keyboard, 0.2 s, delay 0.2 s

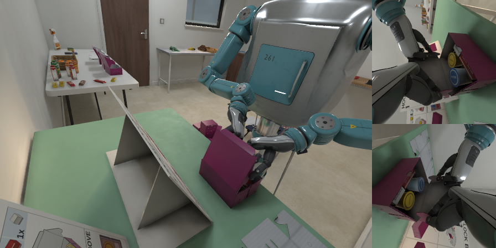R 138 343 449, -67 71 -22, 21 -11 -97, 0, tips 15 34 123, 17 47 124, 7 45 64. L 211 341 342, -45 71 -54, 83 11 -55, 0, tips 15 -35 125, 17 -46 124, 7 -44 65. Base. Camera 465, 5 51 86, 99 -10 0

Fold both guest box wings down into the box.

L> index 0 1 -1 middle 0 -1 -1
